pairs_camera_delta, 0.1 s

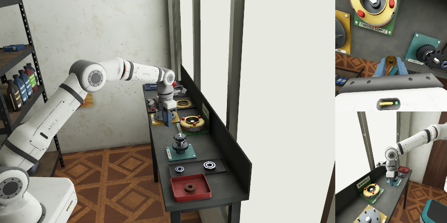R -1 51 1309, 6 90 43, 48 35 -80, 30. Camera 700, -5 -90 -43

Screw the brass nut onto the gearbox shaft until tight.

position x=+21 y=-2 z=-56 rotation rx=-0.3 ry=+2.2 rz=+1.3 grip=-30
